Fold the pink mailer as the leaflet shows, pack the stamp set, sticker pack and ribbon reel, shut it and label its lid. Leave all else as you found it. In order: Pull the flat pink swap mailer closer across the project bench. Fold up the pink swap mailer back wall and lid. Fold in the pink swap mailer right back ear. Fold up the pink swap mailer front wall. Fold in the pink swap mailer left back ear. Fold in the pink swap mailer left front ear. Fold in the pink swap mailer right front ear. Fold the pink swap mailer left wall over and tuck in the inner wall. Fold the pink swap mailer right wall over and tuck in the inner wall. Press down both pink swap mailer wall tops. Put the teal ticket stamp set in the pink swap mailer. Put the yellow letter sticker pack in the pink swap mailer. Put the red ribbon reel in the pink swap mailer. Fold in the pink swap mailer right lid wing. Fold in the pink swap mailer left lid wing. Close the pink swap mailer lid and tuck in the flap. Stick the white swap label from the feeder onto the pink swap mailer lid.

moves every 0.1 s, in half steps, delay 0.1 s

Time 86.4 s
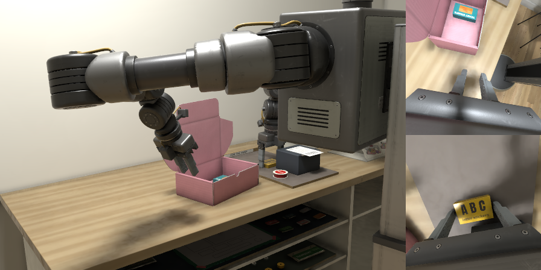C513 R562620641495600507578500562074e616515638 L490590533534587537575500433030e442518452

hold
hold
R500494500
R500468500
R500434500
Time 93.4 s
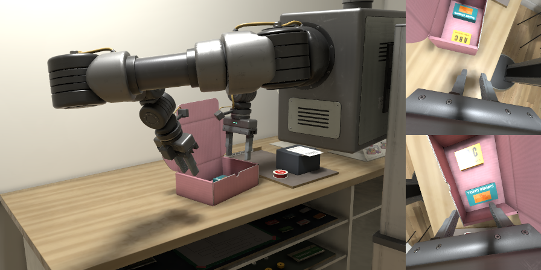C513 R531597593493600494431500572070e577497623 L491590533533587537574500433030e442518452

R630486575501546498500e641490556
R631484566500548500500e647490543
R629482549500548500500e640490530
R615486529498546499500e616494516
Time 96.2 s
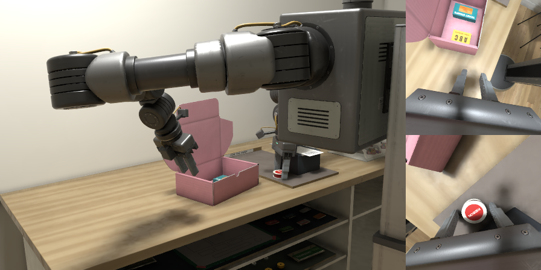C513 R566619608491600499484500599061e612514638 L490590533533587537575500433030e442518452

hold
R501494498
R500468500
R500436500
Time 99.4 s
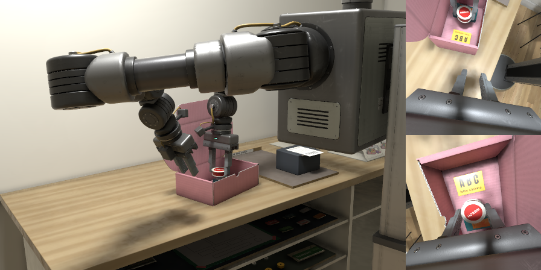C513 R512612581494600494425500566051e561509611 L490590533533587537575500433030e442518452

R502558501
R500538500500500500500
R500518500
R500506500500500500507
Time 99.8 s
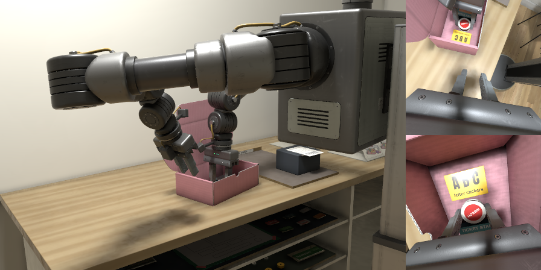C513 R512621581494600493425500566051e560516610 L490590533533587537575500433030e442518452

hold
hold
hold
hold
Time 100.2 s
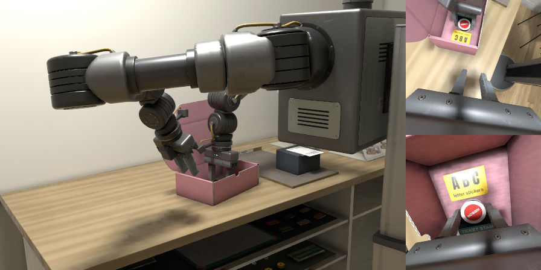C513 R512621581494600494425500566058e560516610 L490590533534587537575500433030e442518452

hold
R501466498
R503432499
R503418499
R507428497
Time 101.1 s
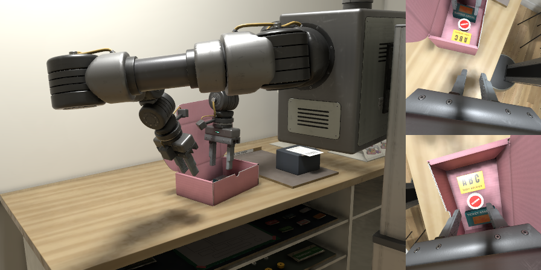C513 R514599581492599492425500566057e568498617 L491590533534586537575500433030e443519455

R601468600457500537460 L586506593
R600470618452500541464 L592514599
R585466627449500542500 L584526590
R558466633448500544500 L564544568
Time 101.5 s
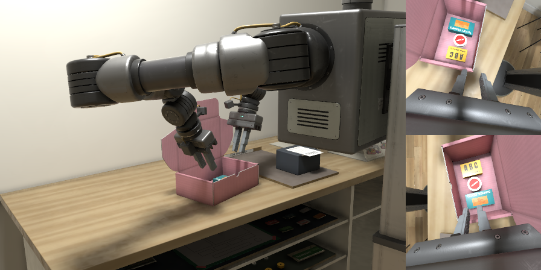C513 R533592601469588464425500566009e614503638 L508592552533587537575500434030e448523481

R526466636450500545500 L543548544e531532565
R495472634451500543500 L520532521e517518531
R465478621455500541500
R429486576466500529500 L497502501
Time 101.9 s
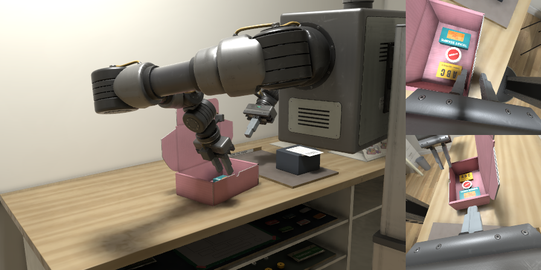C513 R537585628446557438425500566000e625516639 L516600560533587537575500434030e452528489

R405492527482500515500
R404496473
R427500447499500502500
R461502456
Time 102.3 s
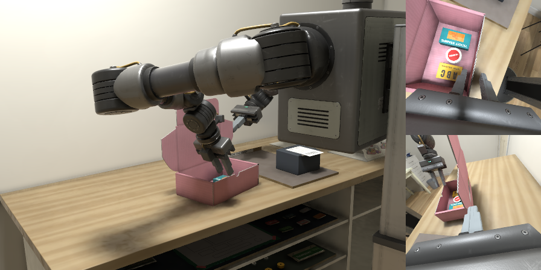C513 R520584632441544432424500566000e612522637 L516600560533586538575500434030e452528489

R487502483
hold
hold
hold
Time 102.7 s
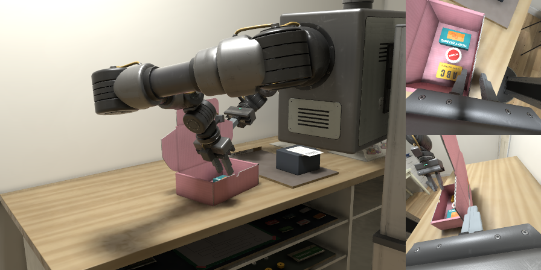C513 R518584629441544432425500566000e611523637 L516600560533587537575500434030e452528489

hold
hold
L502498501
hold
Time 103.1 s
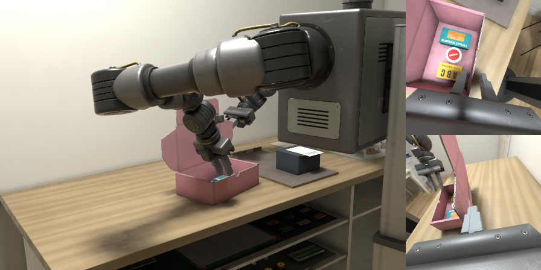C513 R517584628441544432425500566000e611523637 L516600560533587538575500434030e452528489

hold
hold
L501536498
L501568498
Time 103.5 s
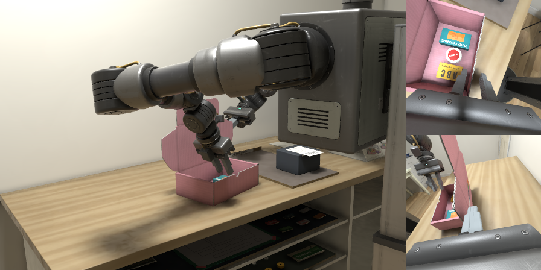C513 R517584628441544432425500566000e611523637 L516601560533586538575500434030e452529489

L501572498
L498544499500500500470
L500520500
hold
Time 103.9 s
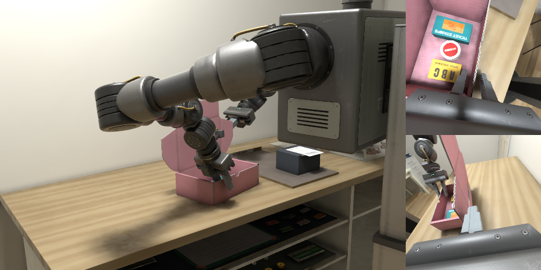C513 R517584628441544432425500566000e611523637 L516612560533587537575499434024e454537488

hold
hold
hold
R499500497
R496500488
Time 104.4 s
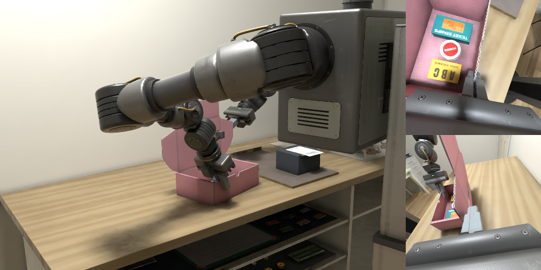C513 R517584628441544432425500566000e611523637 L516612560533587537575500434003e454537488

R495500476500500500514
R508500467 L500502500
R523500462500502500533 L500506500
R520498463
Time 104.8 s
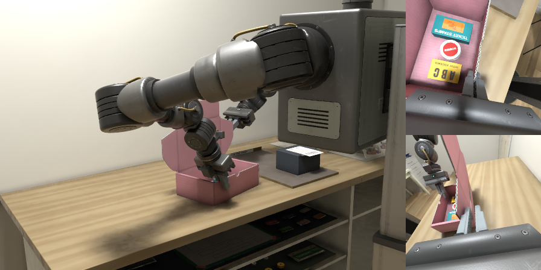C513 R518584623441544432425500566020e615523637 L516612560533587537575500434003e454537488

R506498459498500499525
R487500455498498499500
R473502451 L499508502
R464500455
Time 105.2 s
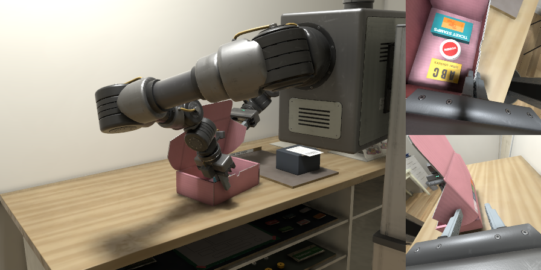C513 R519584616441544433425500566051e617524637 L516612560533586538575500434003e454537487

R459500459499500502489
R460500469
R465500477500500500472
R471500485
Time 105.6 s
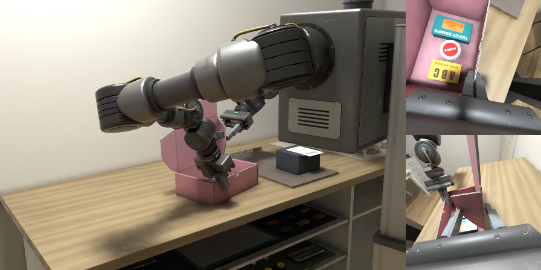C513 R511584608441544432425500566043e611525636 L516612560533587538576500435003e454537488

R476500490500500500490
R484500495500502500490
R494500499500502500490
R498500499500500500473
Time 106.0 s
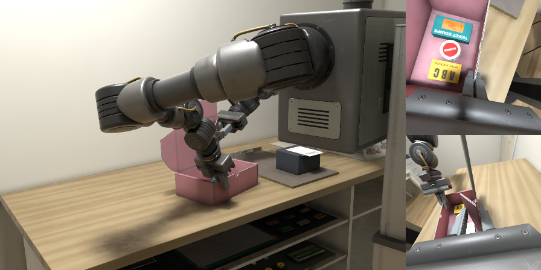C513 R507584607441544433425500566025e609526636 L516612560533587538576500435003e454537488

hold
hold
hold
hold
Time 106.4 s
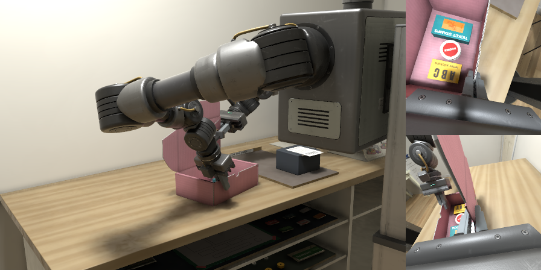C513 R507584607441544432424500566009e608526636 L516612560533587538575500434003e454537488

L501506498500500500515
hold
hold
hold
L500496500
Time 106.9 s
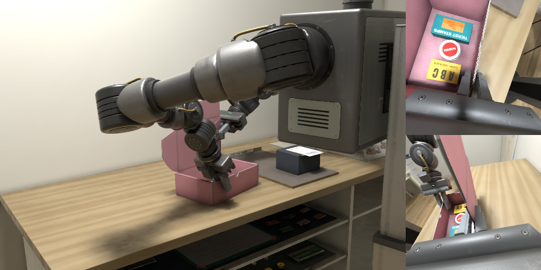C513 R507584607441544432424500566008e608526636 L516613560533587538575500434018e454538488

L498476496
L494454494
L492440490
L484438488501500498482
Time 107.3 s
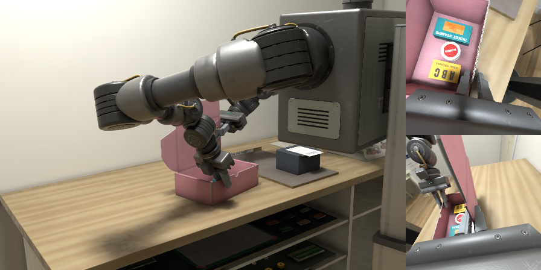C513 R507584607441544432425500566008e608526636 L515607559533587538575500434018e452533487

L445434472513500487500e461466409
L401434455526500476500e451482333
L368442447535500469500e461494300
L360452454537500469500
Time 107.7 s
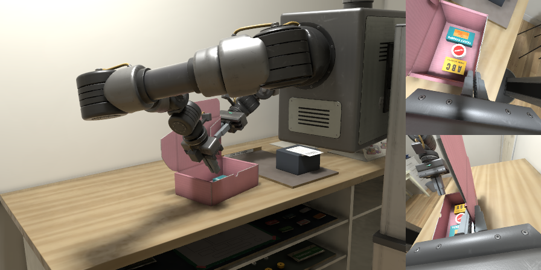C513 R508584607441543432425500566008e608526636 L502594553542578547575499434000e444528461

L361462475537500469500
L361466499537500469500
L372472526537500469500
L387476549535500469500
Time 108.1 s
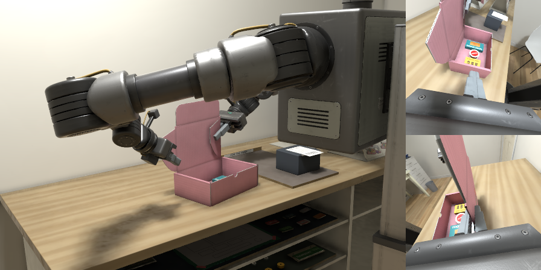C513 R507584607441544432425500566008e608526636 L474586549556553564575500434000e445531444

L429482576525500478500
L472484593514498488500
L520488591
L545494573e508510553
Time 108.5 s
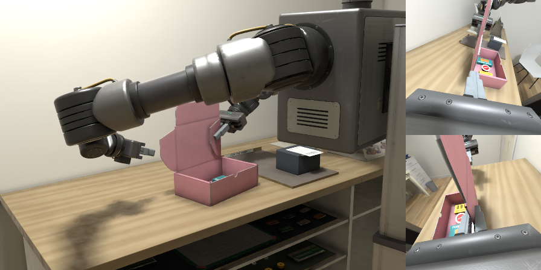C513 R507584607441544432425500566008e608526636 L462582564562534570575499434000e446536458

L547498547e505504531
L536500522500500500514
L534500497
L545500487502500501536
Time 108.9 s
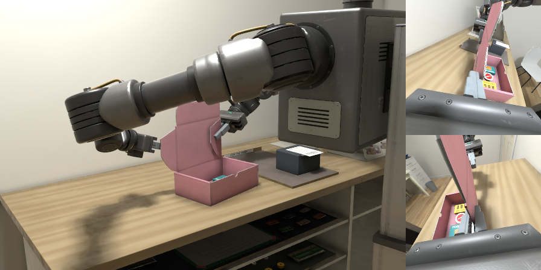C513 R508584607441544432425500566008e609526636 L469582572562534571575499434000e447536462

L551500493
L550500506500500500540
L546500520
L545500527
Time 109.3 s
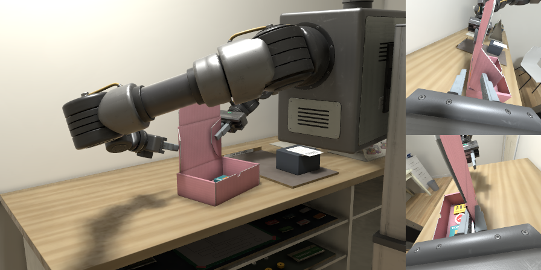C513 R508584606443544431423500564009e607525635 L477581571561534571576500435047e447539460

L542500535
L534500544500502500488
L527500544
L519500539500500500472
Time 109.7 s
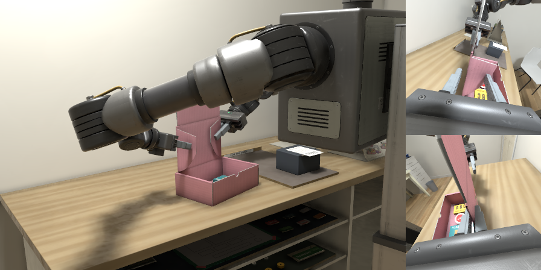C513 R507584607441544432425500566008e608526636 L485581578562534570575500434046e449541467

L512500530
L510498522500500500490
L504500512500498500476
hold
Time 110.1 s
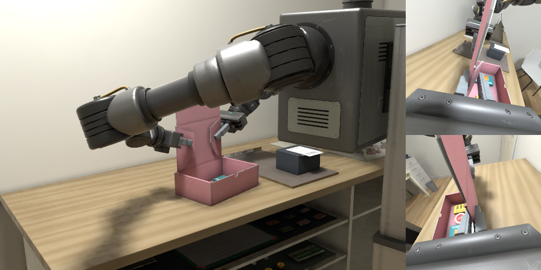C513 R507584607441544432424500566008e608525636 L487581584562534570575500434013e450541472

L502500501
hold
hold
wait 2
R505500503500504500524
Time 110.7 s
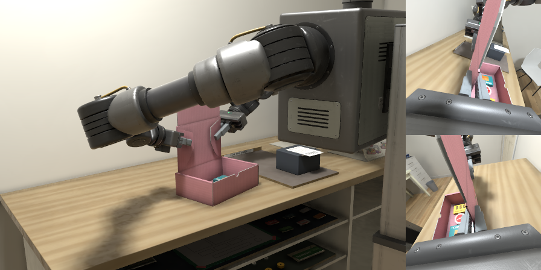C513 R507584607441544432424500565008e608525636 L487581584563534570575500434009e450541472

R513500505500504500540
R526500511500504500540
R540500515500502500536
R551500528
